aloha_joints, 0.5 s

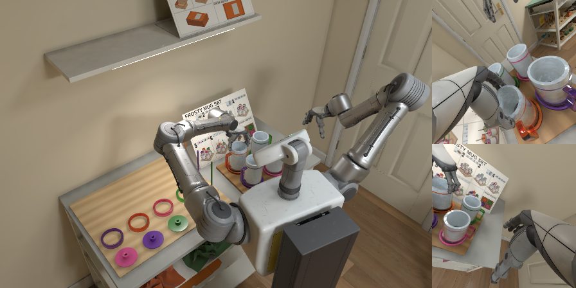R joints -3 146 -32 131 44 -2 90, 489 -465 269, 0 0 -100, 100 0 0, 104, tips 9 -10 133, 25 112 135, 7 113 135, -11 113 131. L joints 97 27 -91 86 109 -37 -14, 637 -148 159, 0 -1 -100, -9 100 -1, 75, tips 11 -5 134, 26 -97 136, 8 -96 135, -12 -47 60. Torso joints 694. Base. Camera -547 536 1320, 69 -33 -64, -42 -91 1
[1.694, 0.468, -1.588, 1.509, 1.909, -0.643, -0.236, 0.72, 0.011, -0.005, 0.134, 0.026, -0.097, 0.136, 0.008, -0.096, 0.135, -0.012, -0.047, 0.060, -0.052, 2.541, -0.551, 2.291, 0.762, -0.038, 1.578, 1.00, 0.009, -0.010, 0.133, 0.025, 0.112, 0.135, 0.007, 0.113, 0.135, -0.011, 0.113, 0.131, 0.694, 0.000, 0.000, 0.000]

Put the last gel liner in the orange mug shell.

[1.694, 0.466, -1.589, 1.507, 1.908, -0.644, -0.236, 0.76, 0.011, -0.003, 0.134, 0.026, -0.099, 0.136, 0.008, -0.099, 0.135, -0.011, -0.046, 0.061, -0.052, 2.541, -0.551, 2.290, 0.762, -0.038, 1.577, 1.00, 0.009, -0.010, 0.133, 0.025, 0.112, 0.135, 0.007, 0.113, 0.135, -0.011, 0.113, 0.131, 0.694, 0.000, 0.000, 0.000]
